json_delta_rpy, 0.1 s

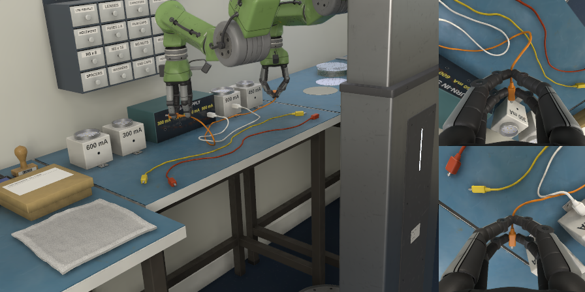R 444 -317 825, -2 2 -100, 74 68 -1, 0, tips 19 -2 147, 18 8 148, -18 12 146, -18 -11 146. L 444 106 864, 1 1 -100, -59 81 0, 0, tips 19 4 148, 18 -6 148, -18 -12 146, -18 12 146. Base. Camera -578 1012 1248, 66 -67 -34, -73 -68 -7

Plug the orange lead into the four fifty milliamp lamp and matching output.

{"right": {"position": {"x": -1.5, "y": -0.2, "z": 0.0}, "rotation": {"roll": 0.0, "pitch": 0.0, "yaw": 5.8}}, "left": {"position": {"x": -0.8, "y": -9.6, "z": -0.9}, "rotation": {"roll": -0.1, "pitch": 0.1, "yaw": -5.2}}}
